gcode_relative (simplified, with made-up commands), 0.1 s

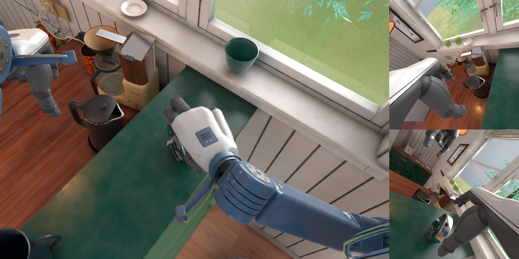R 521 221 1307, 42 1 -91, 88 24 41, 136, tips 21 -16 175, 34 148 177, 9 149 178, -14 57 94, -30 55 85. L 639 492 1431, 0 0 -100, -100 0 0, 58, tips 22 -10 177, 22 -116 178, 9 -62 106, -14 -57 94, -30 -55 85. Camera 186 313 1968, 47 -16 -87, -23 -97 5

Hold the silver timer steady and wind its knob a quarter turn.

T2 G91 G1 X0.0 Y0.0 Z0.0 A0.0 B0.0 C0.0 S51.7
T2 M100 (thumb) 0.0 -1.4 0.0
T2 M100 (index) 0.0 1.5 0.0
